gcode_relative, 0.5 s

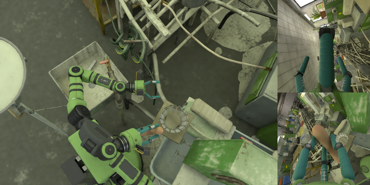R 296 -108 1662, 89 -15 -43, -28 -92 -28, 44. L 537 102 1272, 80 -59 6, -5 -17 -98, 102. Camera 126 -215 2808, 18 23 -96, 79 -61 1

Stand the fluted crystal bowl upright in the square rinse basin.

T1 G91 G1 X0.0 Y0.0 Z0.0 A0.0 B0.0 C0.0 S35.0
T2 G91 G1 X1.7 Y-3.8 Z-2.0 A-0.2 B1.1 C0.7 S102.0
